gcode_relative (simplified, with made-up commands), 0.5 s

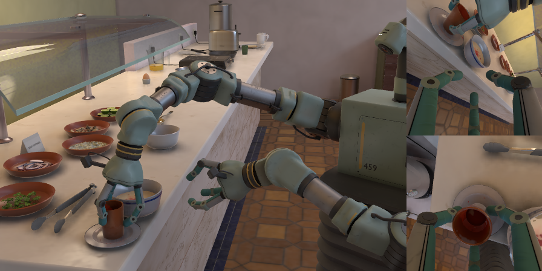R 645 -417 52, 30 -9 -95, -93 -24 -27, 50, tips 0 -33 146, 29 17 146, -28 16 147. L 474 -307 96, 22 -89 -41, 10 -39 91, 50, tips 0 33 147, 28 -16 146, -28 -17 147. Camera 1209 432 557, -68 -67 -30, -69 72 -2

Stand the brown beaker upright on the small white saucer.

T1 G91 G1 X0.8 Y0.0 Z0.0 A-0.2 B-0.3 C0.0 S80.1
T1 M100 (thumb) 0.0 -16.9 0.2
T1 M100 (index) 14.0 8.1 0.2
T1 M100 (middle) -15.6 8.2 0.2
T2 G91 G1 X0.0 Y0.0 Z0.0 A0.0 B0.0 C0.0 S50.0
